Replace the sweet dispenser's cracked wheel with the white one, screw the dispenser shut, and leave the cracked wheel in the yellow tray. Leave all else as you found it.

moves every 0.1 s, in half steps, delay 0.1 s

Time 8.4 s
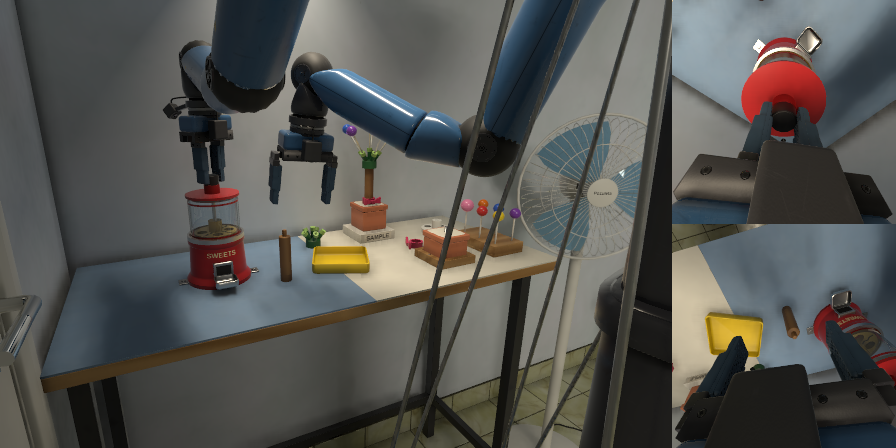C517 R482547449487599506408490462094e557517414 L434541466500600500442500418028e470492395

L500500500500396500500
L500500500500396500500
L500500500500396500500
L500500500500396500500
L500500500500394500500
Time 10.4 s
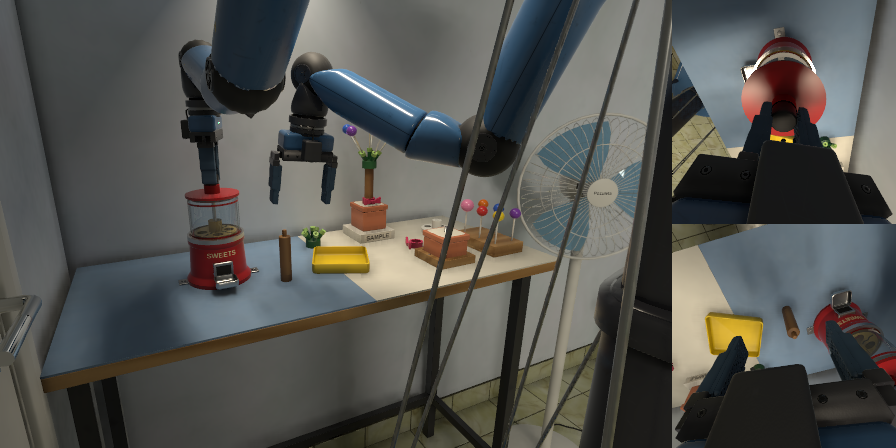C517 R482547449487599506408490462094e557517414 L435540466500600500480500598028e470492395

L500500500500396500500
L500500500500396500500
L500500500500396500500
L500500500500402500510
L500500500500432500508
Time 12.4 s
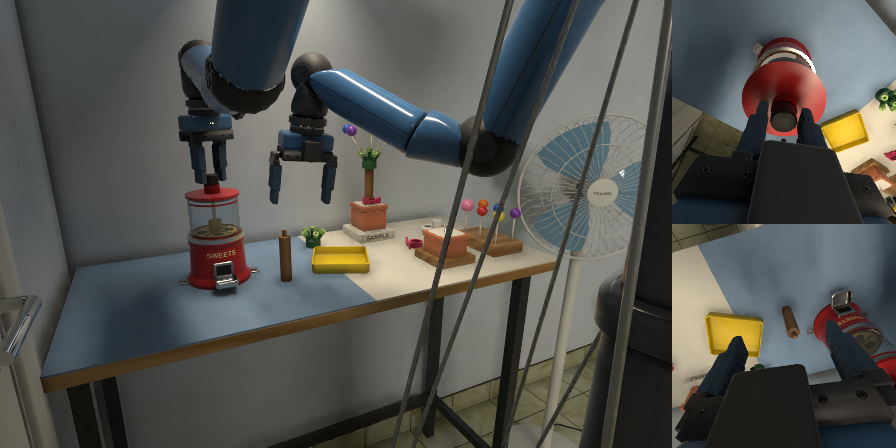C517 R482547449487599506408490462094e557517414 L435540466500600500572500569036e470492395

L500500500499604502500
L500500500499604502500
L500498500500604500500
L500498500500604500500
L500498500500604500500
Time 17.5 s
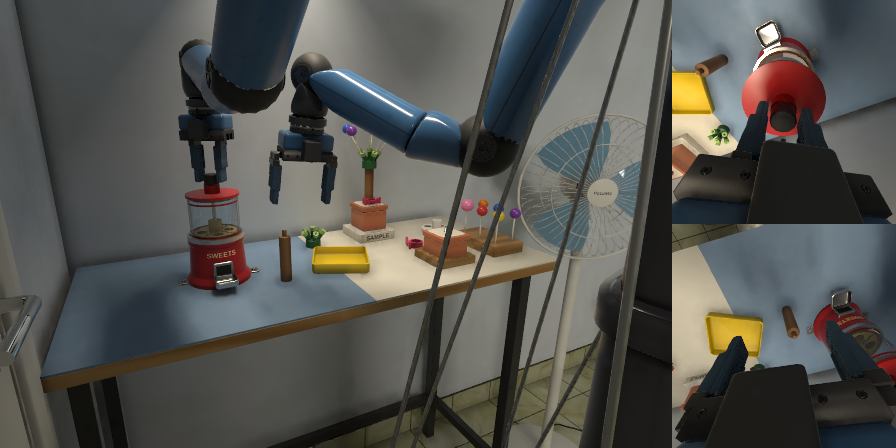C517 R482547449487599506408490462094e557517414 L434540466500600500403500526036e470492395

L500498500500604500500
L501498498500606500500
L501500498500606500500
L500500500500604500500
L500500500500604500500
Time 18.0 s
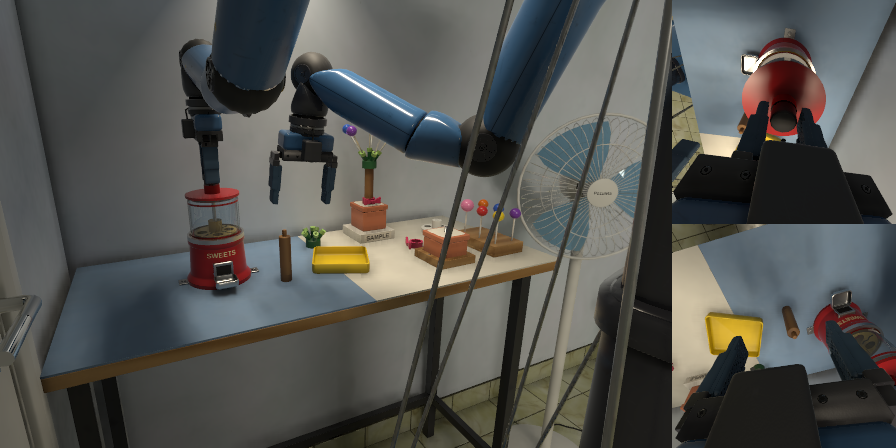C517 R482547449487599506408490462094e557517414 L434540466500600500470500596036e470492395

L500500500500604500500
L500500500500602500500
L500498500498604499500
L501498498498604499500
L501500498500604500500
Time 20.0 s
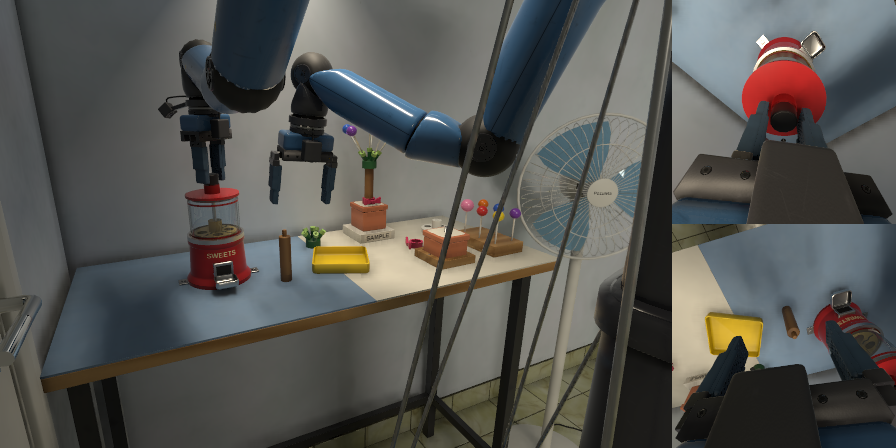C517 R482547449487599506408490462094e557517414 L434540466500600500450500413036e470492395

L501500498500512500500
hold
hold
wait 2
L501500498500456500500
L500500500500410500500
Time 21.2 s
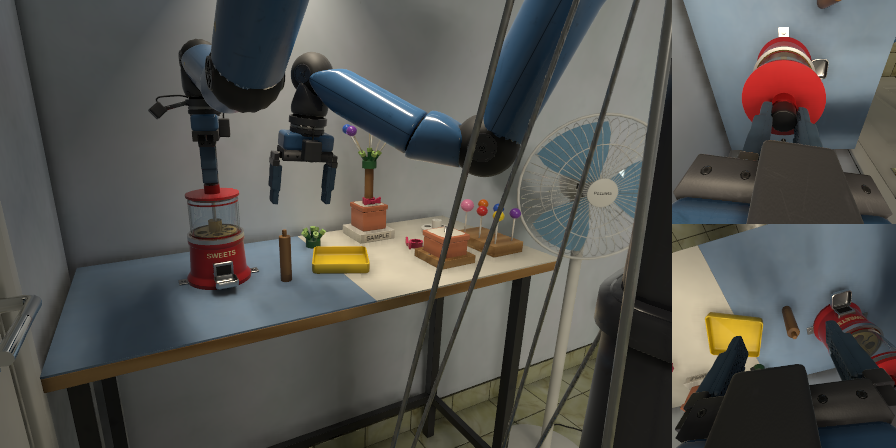C517 R482547449487599506408490462094e557517414 L434540466500600500532500405029e470492395

L500500500500396500500
L500500500500396500500
L500500500500396500500
L500500500500396500500
L500500500500396500500
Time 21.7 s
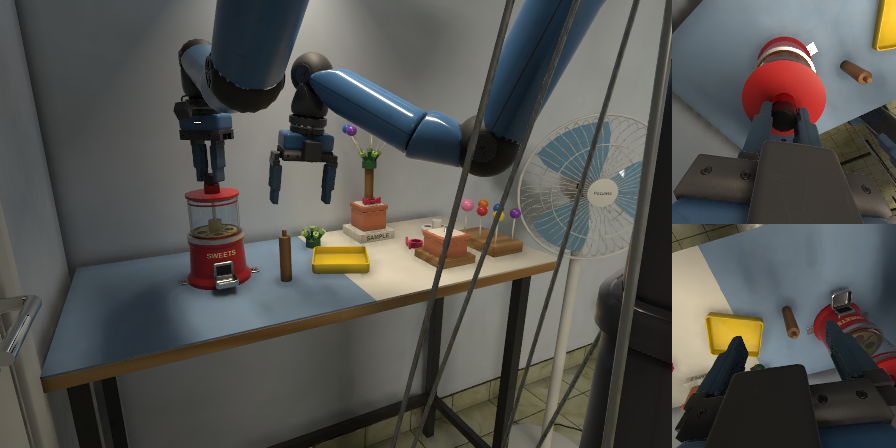C517 R482547449487599506408490462094e557517414 L434540466500600500597500476029e470492395

L500500500500396500500
L499500502500394500500
L499500502500394500500
L499500502500396500500
L500500500500396500500
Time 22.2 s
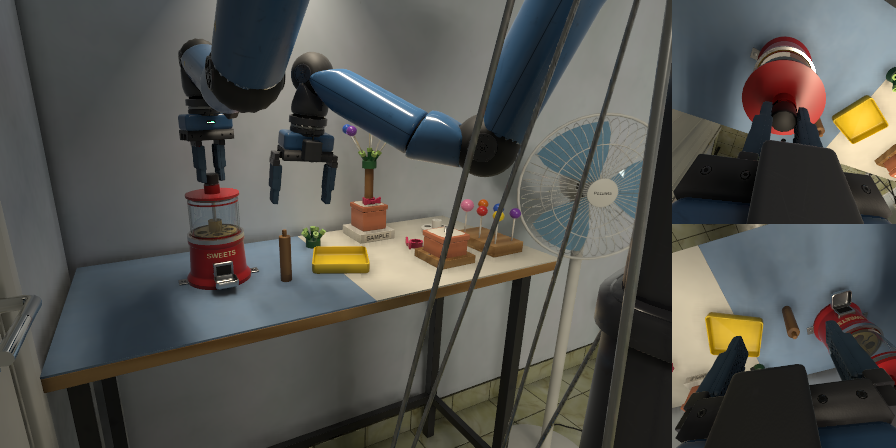C517 R482547449487599506408490462094e557517414 L435540466500600500572500570029e470492395

L500500500500396500500
L498500499500396500500
L498500499500396500500
L498500499500396500500
L498500499500396500500
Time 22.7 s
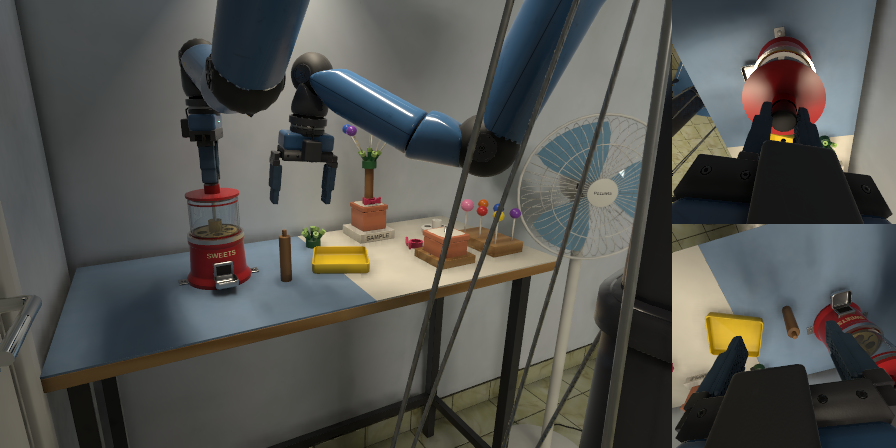C517 R482547449487599506408490462094e557517414 L435540466500600500480500598029e470492395

L498500499498394499500
L498500499498394499500
L500500500500396500500
L500500500500402500510
L501500498498434499508
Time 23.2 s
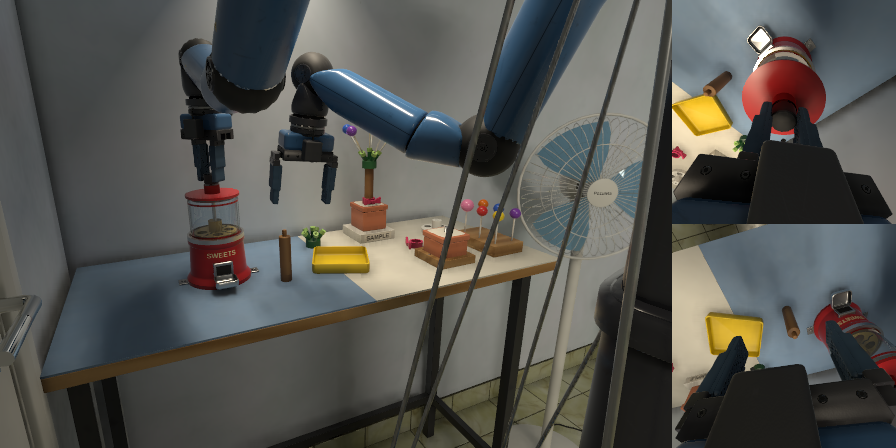C517 R482547449487599506408490462094e557517414 L435540466500600501406500535029e470492395

hold
L501500498500532500500
L500500500500580500500
L500498500500600500500
L500498500500604500500
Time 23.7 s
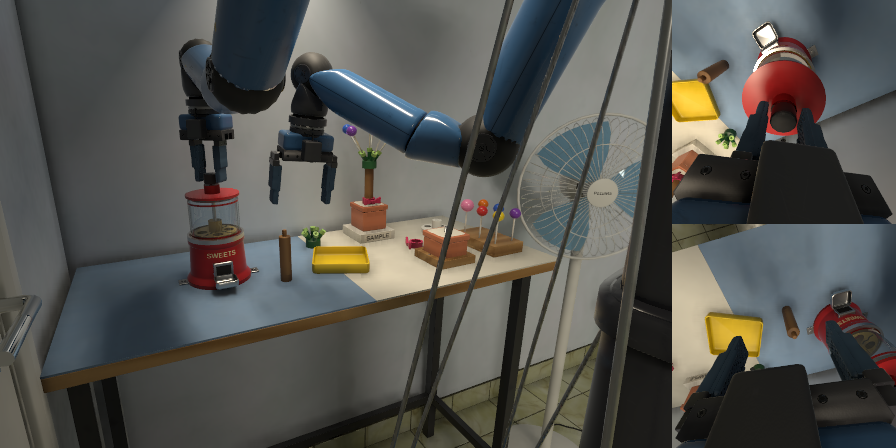C517 R482547449487599506408490462094e557517414 L434540466500600500406500535037e470492395

L500500500500604500500
L500500500500604500500
L500498500500604500500
L501498498500604500500
L501498498500604500500
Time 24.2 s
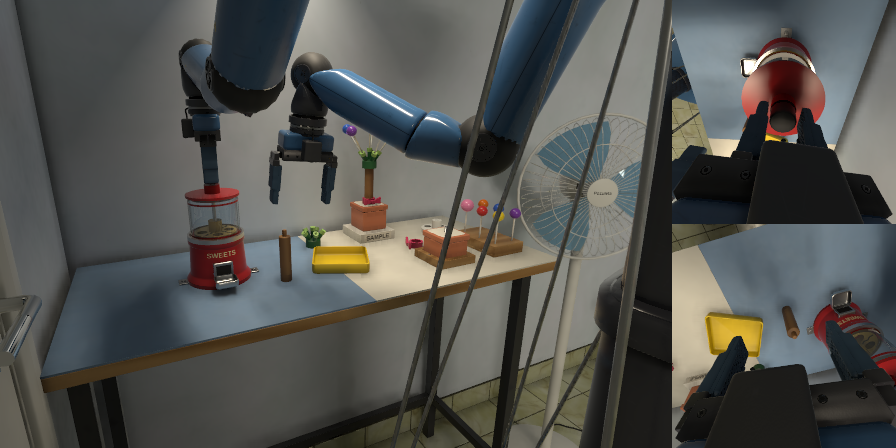C517 R482547449487599506408490462094e557517414 L434540466500600500479500598037e470492395

L500500500500606500500
L500500500500606500500
L500500500500604500500
L500500500500604500500
L500498500500604500500
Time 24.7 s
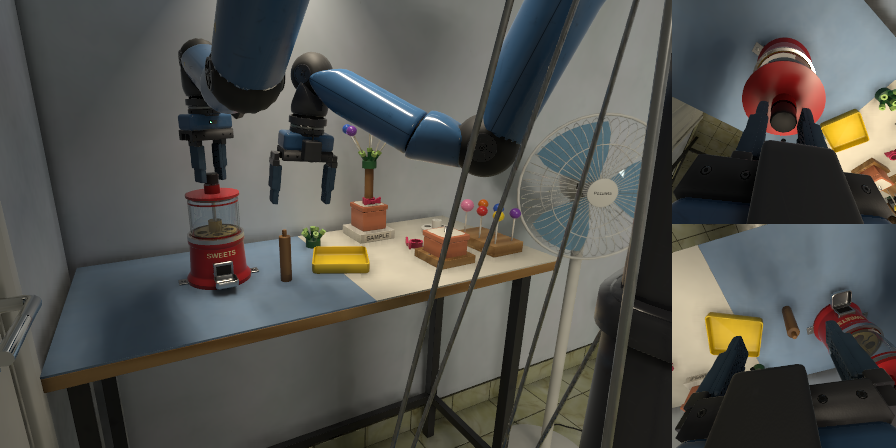C517 R482547449487599506408490462094e557517414 L434540466500600500572500569037e470492395

L501498498500604500500
L501500498500604500500
L500500500499604502500
L500498500499604502500
L500498500500604500500
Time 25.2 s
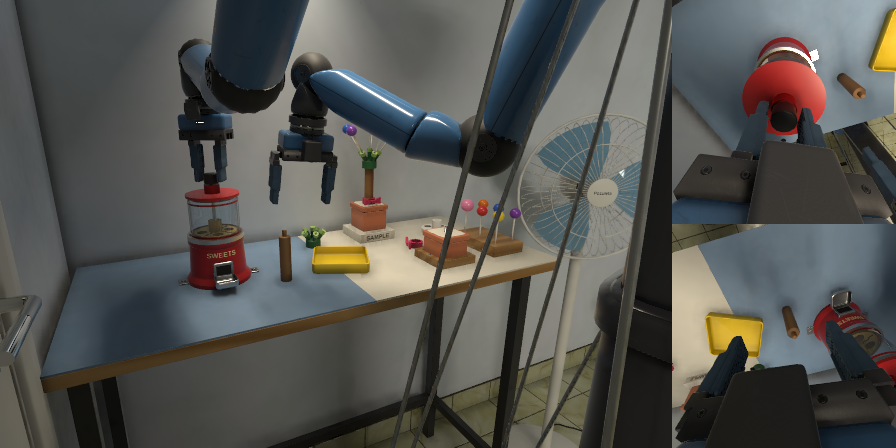C517 R482547449487599506408490462094e557517414 L434540466500600500597500476037e470492395

L500500500500604500500
L500500500500604500500
L503500499500604500500
L500500500500604500500
L500500500500604500500
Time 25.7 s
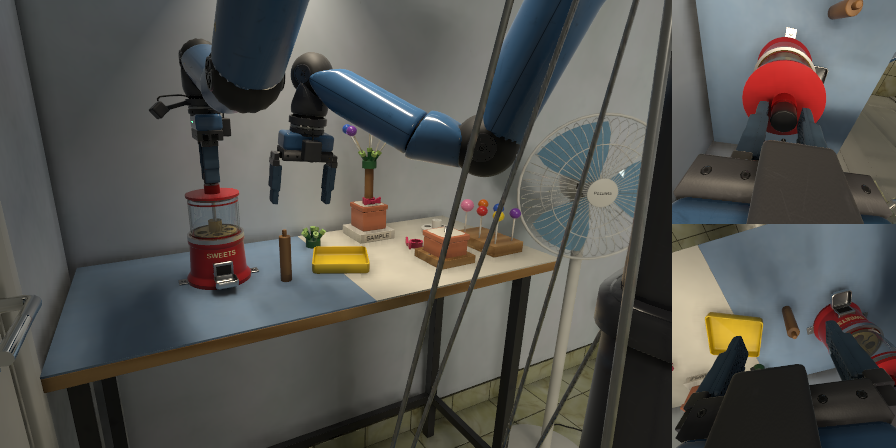C517 R482547449487599506408490462094e557517414 L434540466500600500532500405037e470492395

L500498500500604500500
L501498498500598500484
L500498500500568500500
L500500500500534500500
L500500500500512500500
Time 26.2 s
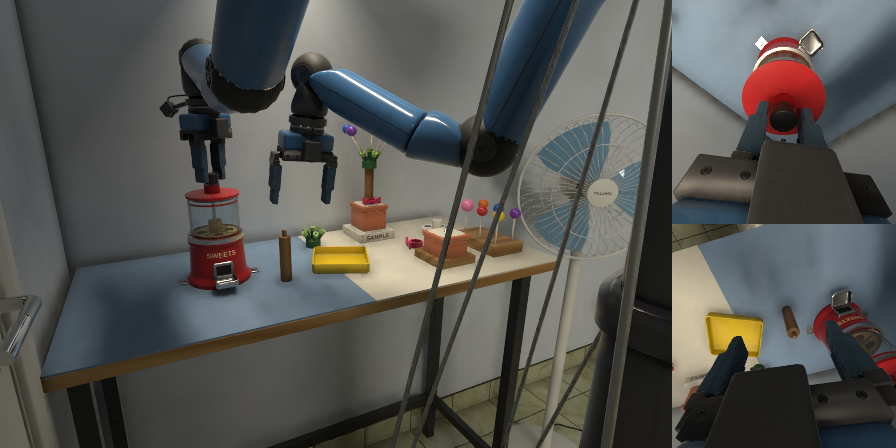C517 R482547449487599506408490462094e557517414 L434540466500600500447500415037e470492395

hold
hold
hold
hold
L501500498500456500490
L501500498500410500500
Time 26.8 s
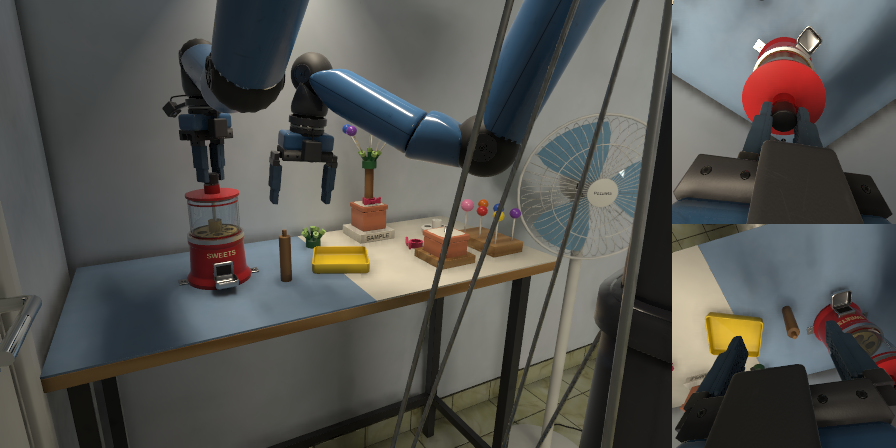C517 R482547449487599506408490462094e557517414 L434540466500600500446500416028e470492395

L500500500500398500500
L500500500500396500500
L500500500500394500500
L500500500500396500500
L500500500500396500500
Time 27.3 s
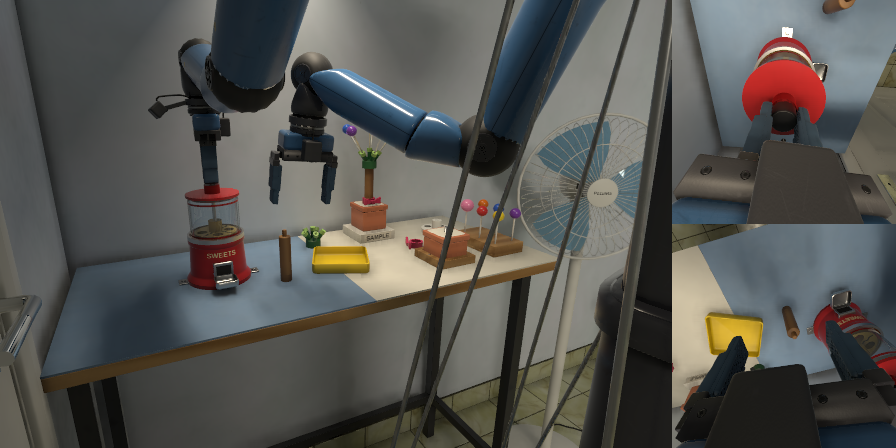C517 R482547449487599506408490462094e557517414 L434540466500600500541500409028e470492395

L500500500500396500500
L500500500500396500500
L500500500500396500500
L500500500500396500500
L500500500500394500500
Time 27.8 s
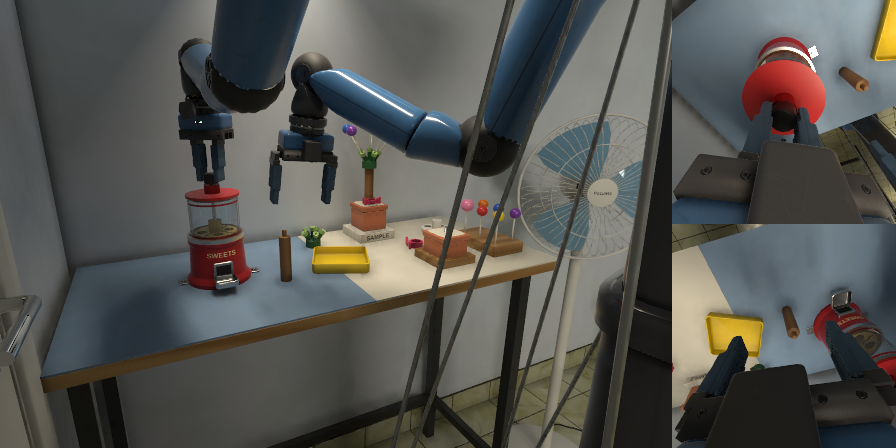C517 R482547449487599506408490462094e557517414 L434540466500600500599500486028e470492395

L500500500500394500500
L499500502500396500500
L499500502500396500500
L499500502500396500500
L500500500500396500500
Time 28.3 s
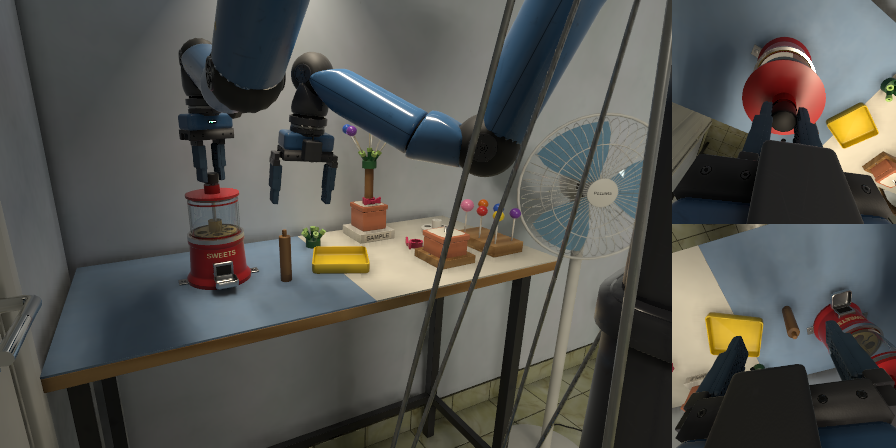C517 R482547449487599506408490462094e557517414 L435540466500600500565500576028e470492395

L500500500500396500500
L498500499500396500500
L498500499500396500500
L498500499500394500500
L498500499500394500500
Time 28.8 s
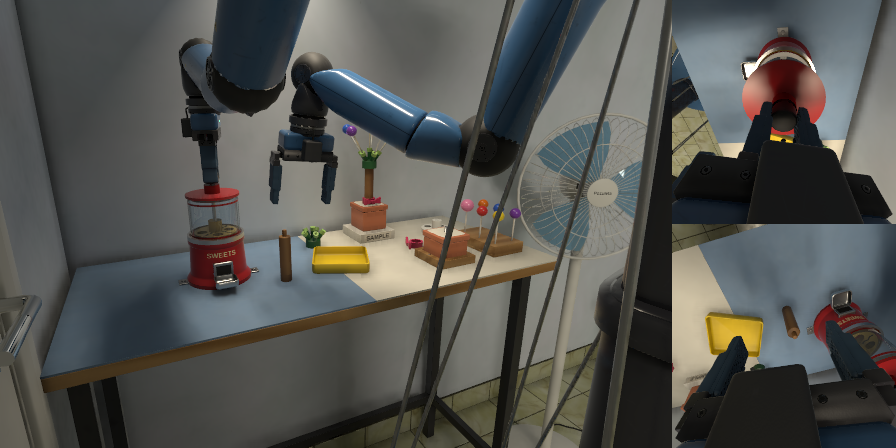C517 R482547449487599506408490462094e557517414 L435540466500600500470500595028e470492395

L498500499500396500500
L498498499500396500500
L500498500500396500500
L500498500500402500510
L500500500500432500508
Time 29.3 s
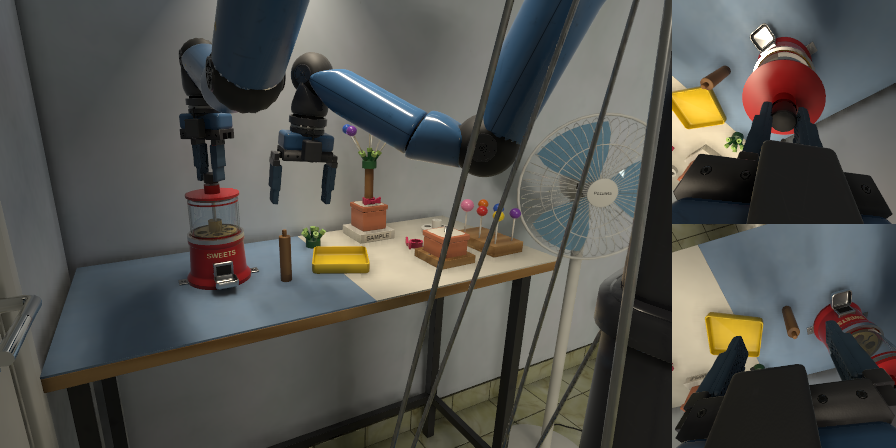C517 R482547449487599506408490462094e557517414 L435540466500600500404500526028e470492395

hold
L501498498500530500500
L501498498500578500500
L500500500500598500500
L500500500500602500500
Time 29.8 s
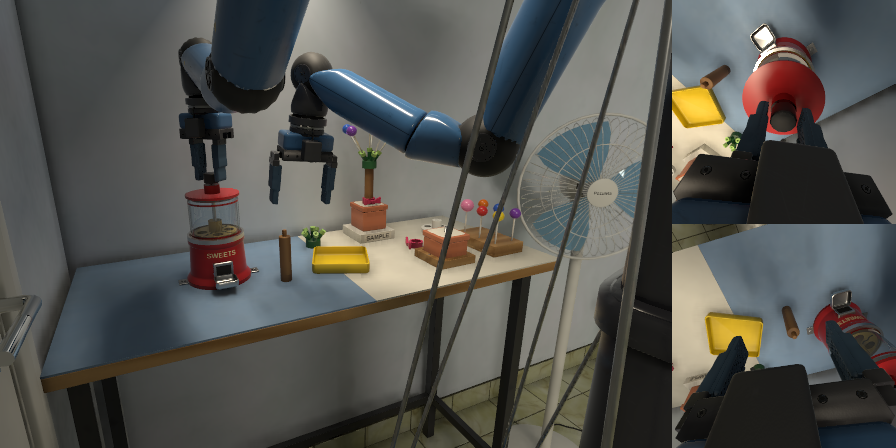C517 R482547449487599506408490462094e557517414 L434539466500600500410500543036e470492395

L500500500500600500500
L501500498500600500500
L500498500500600500500
L500498500500600500500
L500500500500602500500
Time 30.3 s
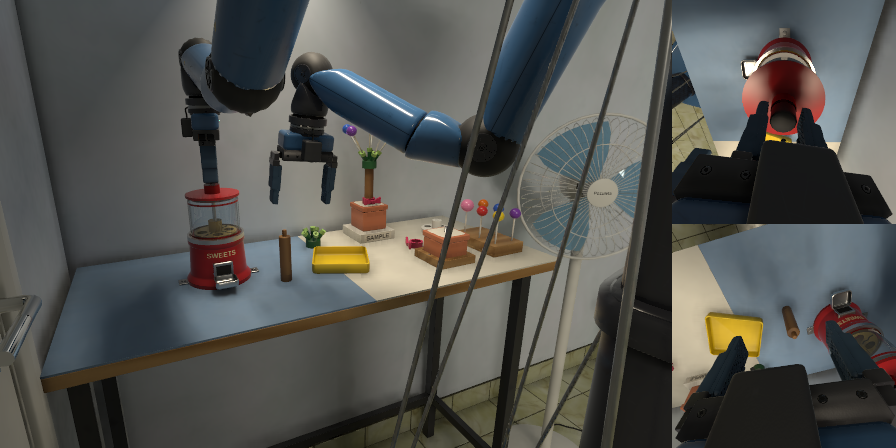C517 R482547449487599506408490462094e557517414 L434539466500600500484500599036e470492395

L501500498500600500500
L501500498500600500500
L500500500500600500500
L500500500500600500500
L500498500500600500500
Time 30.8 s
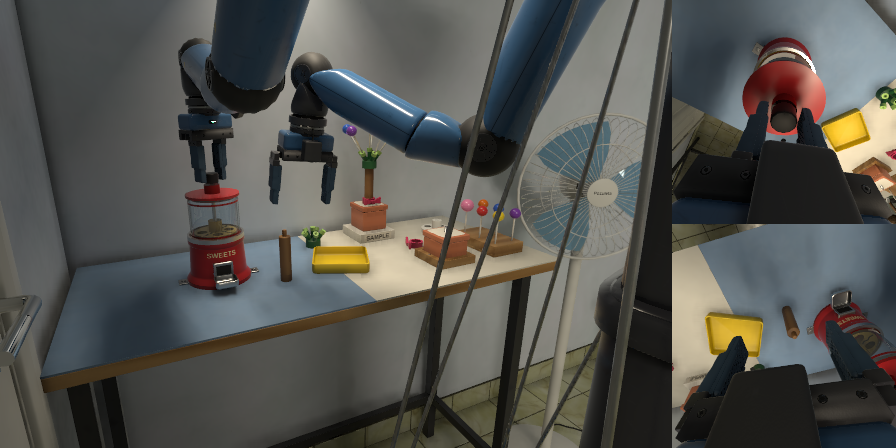C517 R482547449487599506408490462094e557517414 L434540466500600500573500569036e470492395

L500498500500600500500
L500498500500602500500
L500500500500602500500
L500500500500600500500
L501498498500600500500
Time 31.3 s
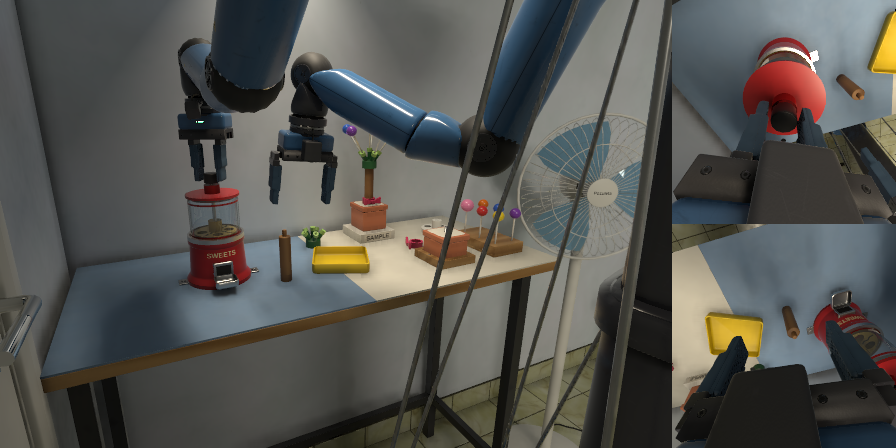C517 R482547449487599506408490462094e557517414 L434540466500600500598500478036e470492395

L501498498500600500500
L502500501500600500500
L502500501502600501500
L500500500502600501500
L500500500500596500484
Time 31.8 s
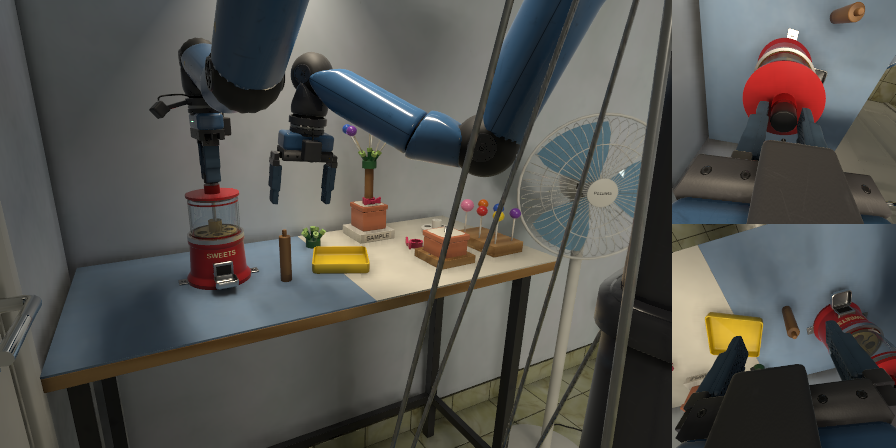C517 R482547449487599506408490462094e557517414 L435540466500600500538500407036e470492395

L500498500500566500500
L501498498500532500500
L501500498500512500500
L500500500
hold
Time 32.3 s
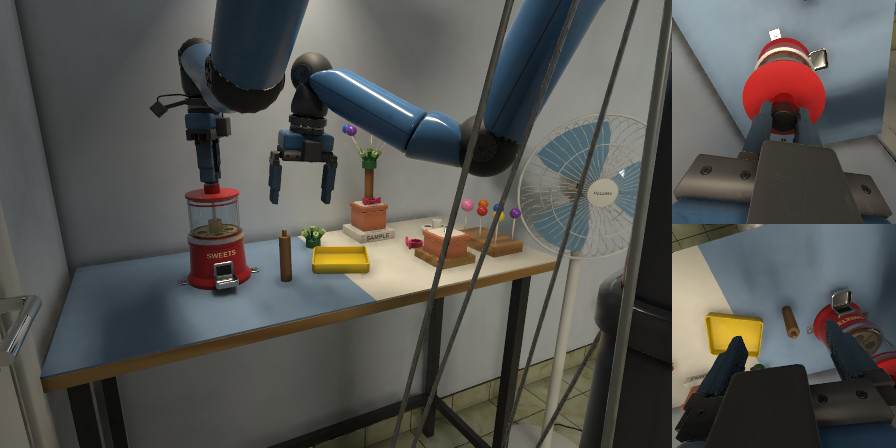C517 R482547449487599506408490462094e557517414 L434539466500600500496500400029e470492395

hold
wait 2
L500500500500456500500
L500500500500410500500
L500500500500396500500
L500498500500396500500
